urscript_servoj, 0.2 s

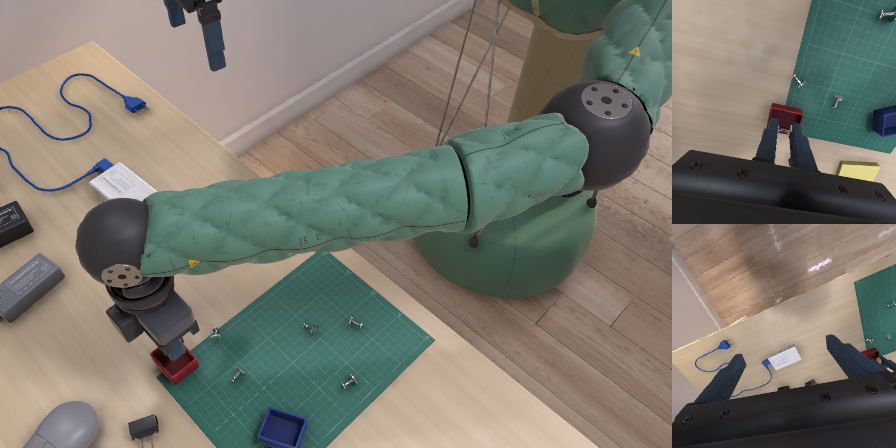R joints 97 24 -86 88 96 -97 65, 835 6 258, 0 0 -100, 0 100 0, 110. L joints 85 27 -86 51 85 -87 35, 1050 282 52, 0 0 -100, -18 98 0, 17. Torso joints 552. Camera 1084 702 744, -35 -52 -78, -82 57 0
servoj([1.7012, 0.4129, -1.4988, 1.5300, 1.6754, -1.6960, 1.1279]) # right
rq_move(0) # right
servoj([1.4769, 0.4670, -1.5075, 0.8938, 1.4843, -1.5260, 0.6040]) # left
rq_move(215) # left
set_torso([0.552])

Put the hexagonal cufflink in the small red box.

servoj([1.7009, 0.4127, -1.4989, 1.5292, 1.6753, -1.6959, 1.1274]) # right
servoj([1.4686, 0.4610, -1.5061, 0.8779, 1.4804, -1.5191, 0.5951]) # left
rq_move(231) # left
